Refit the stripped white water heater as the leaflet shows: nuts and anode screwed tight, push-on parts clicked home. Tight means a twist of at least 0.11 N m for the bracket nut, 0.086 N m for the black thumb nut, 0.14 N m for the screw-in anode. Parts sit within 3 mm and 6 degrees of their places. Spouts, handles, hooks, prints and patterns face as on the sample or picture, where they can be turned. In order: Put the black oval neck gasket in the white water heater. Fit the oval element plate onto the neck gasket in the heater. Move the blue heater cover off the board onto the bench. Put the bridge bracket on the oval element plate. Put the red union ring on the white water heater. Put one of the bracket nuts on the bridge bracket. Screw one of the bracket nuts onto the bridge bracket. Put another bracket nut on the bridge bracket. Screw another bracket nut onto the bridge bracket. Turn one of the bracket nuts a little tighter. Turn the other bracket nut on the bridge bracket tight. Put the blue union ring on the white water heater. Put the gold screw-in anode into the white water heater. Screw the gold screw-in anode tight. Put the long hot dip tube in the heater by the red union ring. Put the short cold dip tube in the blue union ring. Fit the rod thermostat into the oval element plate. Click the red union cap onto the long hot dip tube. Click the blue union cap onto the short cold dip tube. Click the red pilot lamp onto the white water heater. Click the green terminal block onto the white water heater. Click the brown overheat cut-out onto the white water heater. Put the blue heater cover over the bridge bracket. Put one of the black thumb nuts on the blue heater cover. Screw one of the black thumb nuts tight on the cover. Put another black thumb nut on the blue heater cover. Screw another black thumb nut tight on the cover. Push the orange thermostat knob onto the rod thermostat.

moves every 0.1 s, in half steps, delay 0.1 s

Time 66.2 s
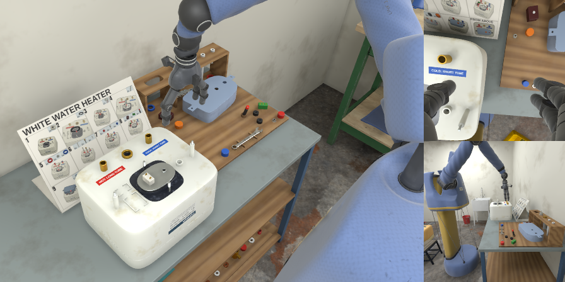C545 R494705498497600506565497576127t500424677i515574678m485574678e595574504

R530532594500498498500e539572552
R528534594500498498500
R526536593500498500500
R528538590500498500500e526554530
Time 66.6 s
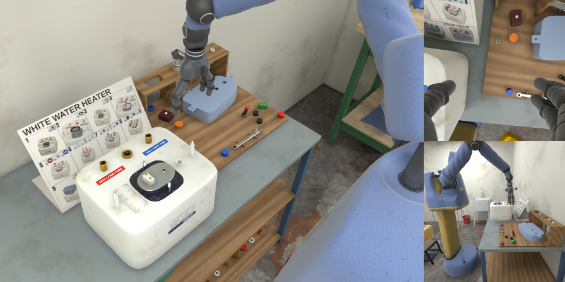C545 R501714522497600504564498577127t500424677i515574678m485574678e606589515

R528540590500498500500e524566535
R528542592500498500500e518558529
R528542590500498500500
R528542588500498498500
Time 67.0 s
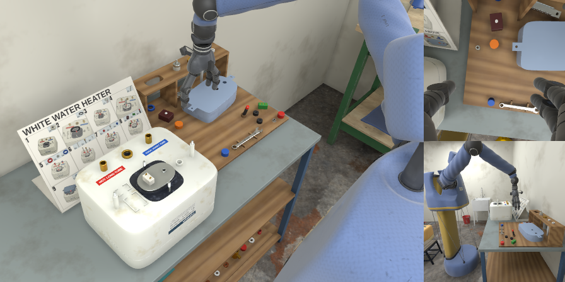C545 R508724542498600503563499578127t500424677i515574678m485574678e611600521

R526540589e508564524
R526542591500498500500
R530544592500498500500
R526540593500498500500
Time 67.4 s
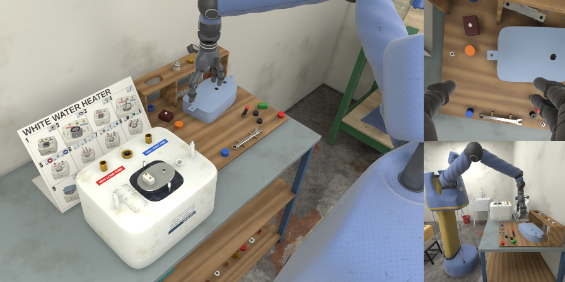C545 R514734563499600501561500579127t500424677i515574678m485574678e612611525

R526540589500498500500
R526540589
R525538585502498500500
R523536577502498500500
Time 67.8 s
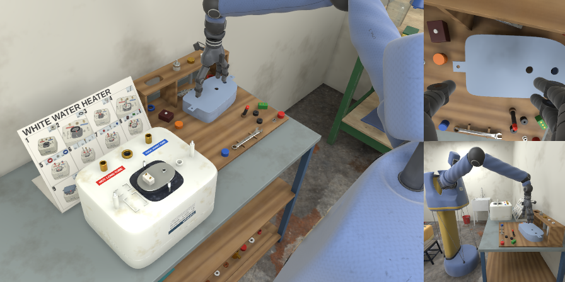C545 R519742580499600500560501580127t500424677i515574678m485574678e609617526

R516528555500498500500
R510520531
R503508512
R500500500
